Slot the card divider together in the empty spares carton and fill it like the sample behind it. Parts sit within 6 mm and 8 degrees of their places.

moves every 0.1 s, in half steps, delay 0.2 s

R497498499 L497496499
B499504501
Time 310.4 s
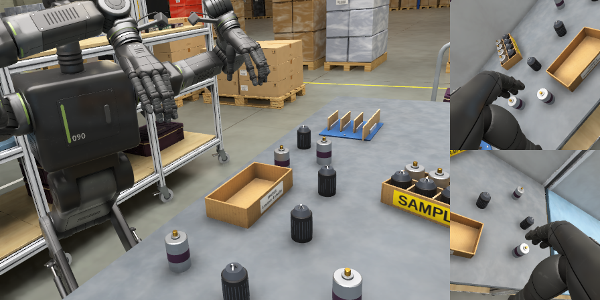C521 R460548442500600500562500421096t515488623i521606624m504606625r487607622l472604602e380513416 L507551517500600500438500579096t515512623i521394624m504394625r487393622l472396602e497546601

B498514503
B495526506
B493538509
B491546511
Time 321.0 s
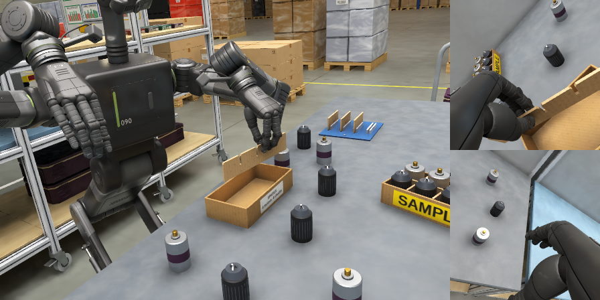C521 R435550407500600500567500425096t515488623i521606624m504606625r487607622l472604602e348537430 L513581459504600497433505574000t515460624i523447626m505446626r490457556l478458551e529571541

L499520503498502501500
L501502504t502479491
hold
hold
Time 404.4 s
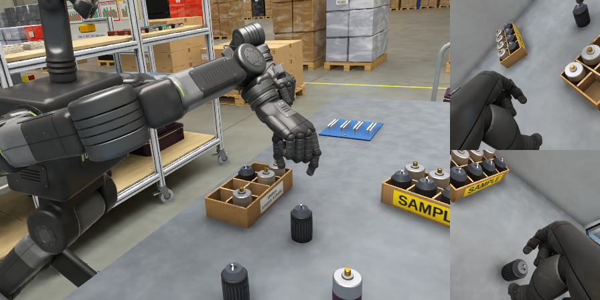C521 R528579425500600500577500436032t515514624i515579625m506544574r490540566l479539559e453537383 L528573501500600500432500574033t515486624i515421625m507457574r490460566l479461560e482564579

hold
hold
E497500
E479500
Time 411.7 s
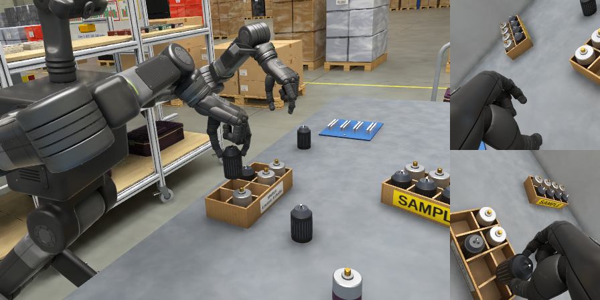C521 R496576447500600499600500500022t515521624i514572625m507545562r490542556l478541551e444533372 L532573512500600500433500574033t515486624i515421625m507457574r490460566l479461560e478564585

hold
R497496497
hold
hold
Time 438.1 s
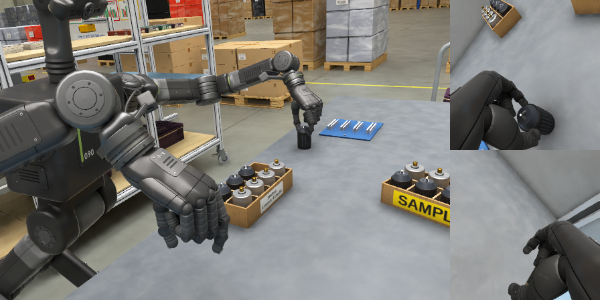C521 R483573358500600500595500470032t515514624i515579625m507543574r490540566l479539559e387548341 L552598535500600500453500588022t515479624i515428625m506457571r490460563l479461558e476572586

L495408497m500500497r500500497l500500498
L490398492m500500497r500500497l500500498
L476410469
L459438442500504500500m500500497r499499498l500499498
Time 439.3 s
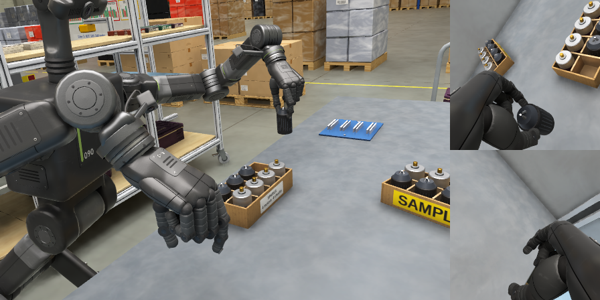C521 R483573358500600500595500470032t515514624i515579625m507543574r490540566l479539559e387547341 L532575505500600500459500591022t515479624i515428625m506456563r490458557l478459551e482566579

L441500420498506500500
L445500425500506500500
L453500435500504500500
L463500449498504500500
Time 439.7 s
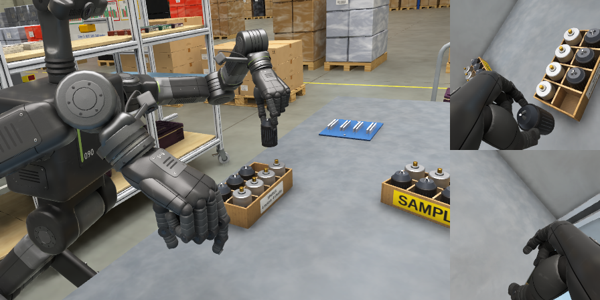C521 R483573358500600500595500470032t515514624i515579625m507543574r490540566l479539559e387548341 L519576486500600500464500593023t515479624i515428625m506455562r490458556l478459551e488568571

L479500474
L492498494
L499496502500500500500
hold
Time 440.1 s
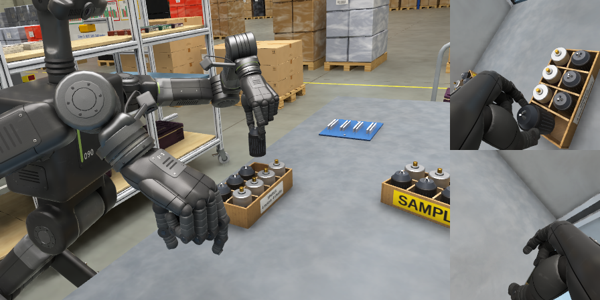C521 R483573357500600500595500470032t515514624i515579625m507543574r490540566l479539559e387548341 L512576475500600500466500594023t515479624i515428625m506455562r490458556l478459551e492568563

L499498502
L497508503
L495518503
L495530505t500481495r500499500
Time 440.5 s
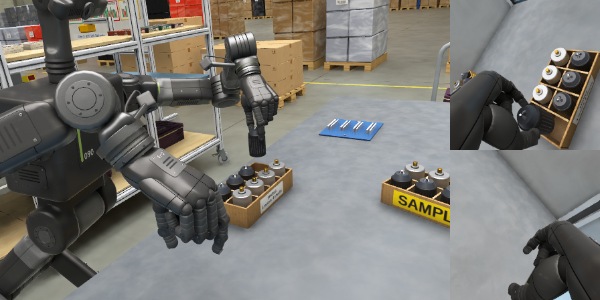C521 R483573358500600500595500470032t515514624i515579625m507543574r490540566l479539559e387548341 L512576475500600500467500594023t515479624i515428625m506455562r490458556l478459551e492568563

L499536502
L499542502
L499544502
L499544502
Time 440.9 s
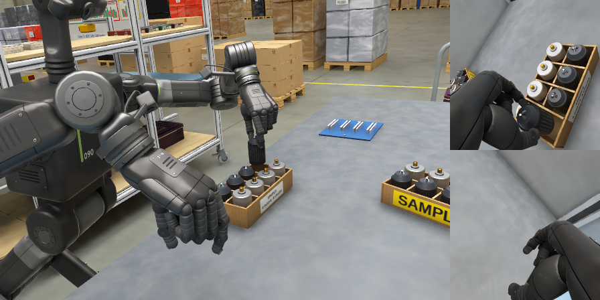C521 R483573358500600500595500470032t515514624i515579625m507543574r490540566l479539559e387548341 L511584475500600500467500594023t515479624i515428625m506455562r490457556l478459551e489573566

L499540502
L498532500
L498522500
L499510502
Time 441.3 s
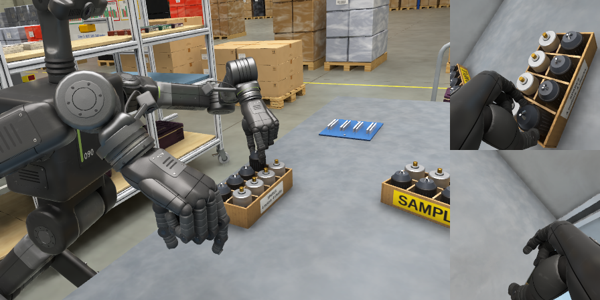C521 R483573358500600500595500470032t515514624i515579625m507543574r490540566l479539559e387548341 L511594475500600500466500594023t514479624i515428625m506455562r490457556l478459551e487577568

hold
hold
hold
hold
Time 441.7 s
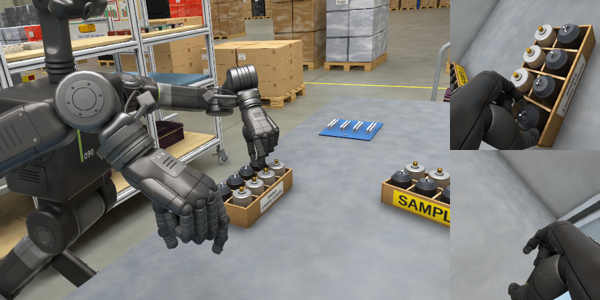C521 R483573358500600500595500470032t515514624i515579625m507543574r490540566l479539559e387548341 L511597475500600500467500594023t514479624i515428625m506455562r490457556l478459551e487578568

hold
L499496502
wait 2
L499500502t500485497i502515497
L499502502t500495499i501505499e499494504
Lt500501500i500499500
Lt500501500i500499500
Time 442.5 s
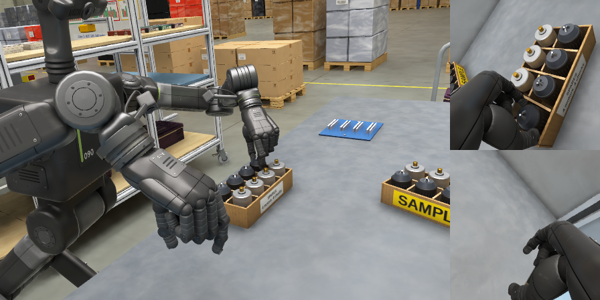C521 R483573358500600500595500470032t515514624i515579625m507543574r490540566l479539559e387548341 L511597475500600500467500594023t514479624i515428625m506455562r490457556l478459551e487578568

Lt500502500i500499500
Lt500502500i500498500
L499494502t501505500i500495500m500501502r500501501l500501501
L499488502m500501506r500500503l500501504
L499462502r500501504l500501503
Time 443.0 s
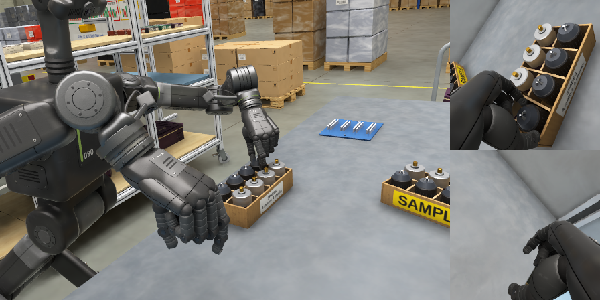C521 R483573358500600500595500470032t515514624i515579625m507543574r490540566l479539559e387548341 L511597475500600500467500594028t514482624i515425625m506455562r490457556l478459551e487577569

L499434502m500500506l501501506
L496414509m500500506r500503504
L491408521r500502504l501501504
L482422545m500500503r500502503
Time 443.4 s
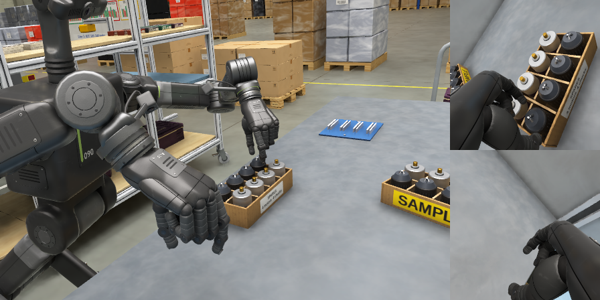C521 R483573358500600500595500470032t515514624i515579625m507543574r490540566l479539559e387548341 L511587476500600500467500594033t515486624i515421625m506456570r490458560l479460557e489572567

L474442572r500500502l500500501
L470460590r500500502
L467468594
L468474590r500499501
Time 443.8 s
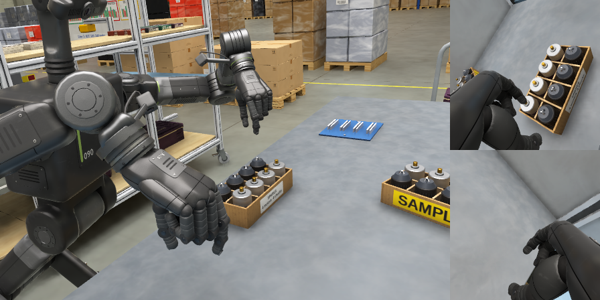C521 R483573357500600500595500470032t515514624i515579625m507543574r490540566l479539559e387548341 L508573484500600500466500594033t515486624i515421625m506456574r490461564l479461559e487567572

L470478581
L473480568
L480484554
L489490531
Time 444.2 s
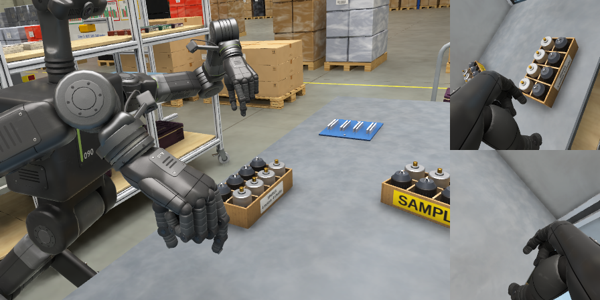C521 R483573358500600500595500470032t515514624i515579625m507543574r490540566l479539559e387548341 L501567504501600499466501594033t515486624i515421625m506456574r490460566l479461560e475563588

hold
hold
hold
hold
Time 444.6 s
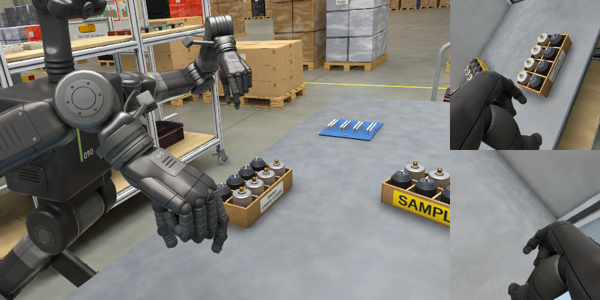C521 R483573358500600500595500470032t515514624i515579625m507543574r490540566l479539559e387548341 L498565511500600500467500594033t515486624i515421625m506456574r490460566l479461560e469561593

hold
hold
hold
hold
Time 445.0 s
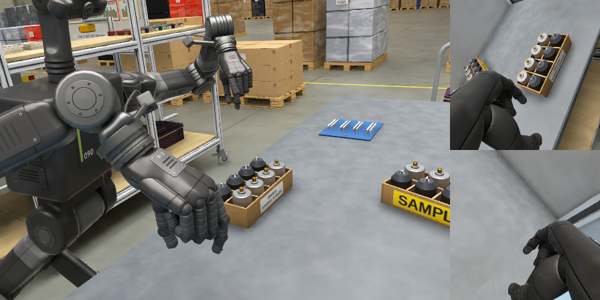C521 R483573358500600500595500470032t515514624i515579625m507543574r490540566l479539559e387548341 L499565511500600500467500594033t515486624i515421625m506456574r490460566l479461560e469561593

hold
hold
hold
hold
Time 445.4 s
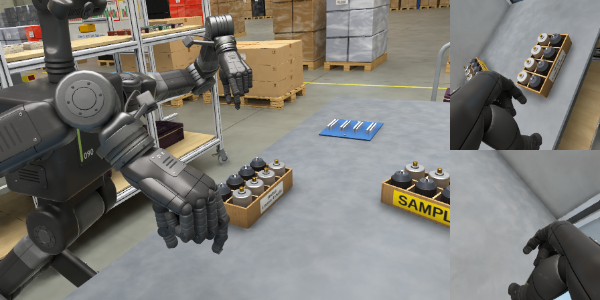C521 R483573358500600500595500470032t515514624i515579625m507543574r490540566l479539559e387547341 L499565511500600500467500594033t515486624i515421625m506456574r490460566l479461560e469561593

hold
hold
hold
hold
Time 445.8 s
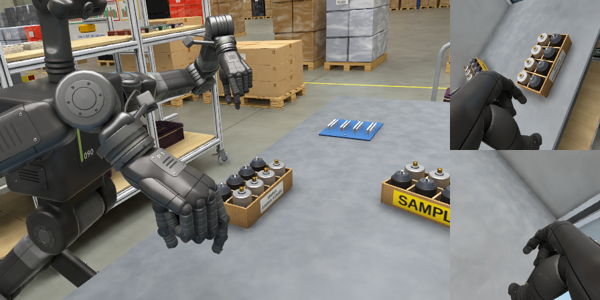C521 R483573358500600500595500470032t515514624i515579625m507543574r490540566l479539559e387547341 L499565511500600500467500594033t515486624i515421625m506456574r490460566l479461560e469561593

done
